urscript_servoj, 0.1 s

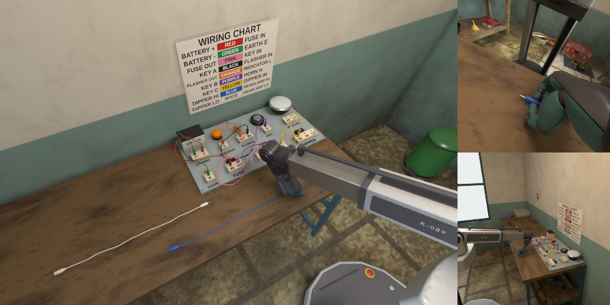R joints -25 74 209 -4 -110 -153, 561 189 -7, 11 -32 -94, -99 -8 -9, 0, tips 19 35 103, 20 58 102, 6 37 87, -9 32 78, -18 32 70. Torso joints 681. Base. Camera 187 615 841, 61 -23 -76, -38 -92 -3
servoj([-0.4294, 1.2836, 0.209, -0.0638, -1.9170, -2.6742])
rq_move(255)
set_thumb([0.019, 0.035, 0.103])
set_index([0.020, 0.058, 0.102])
set_middle([0.006, 0.037, 0.087])
set_ring([-0.009, 0.032, 0.078])
set_little([-0.018, 0.032, 0.070])
set_torso([0.681])
set_base([0.000, 0.000, 0.0000])

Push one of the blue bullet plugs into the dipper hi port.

servoj([-0.4288, 1.2760, 0.210, -0.0643, -1.9102, -2.6739])
set_thumb([0.018, 0.036, 0.102])
set_index([0.019, 0.058, 0.103])
set_middle([0.006, 0.035, 0.084])
set_ring([-0.009, 0.031, 0.076])
set_little([-0.017, 0.032, 0.069])
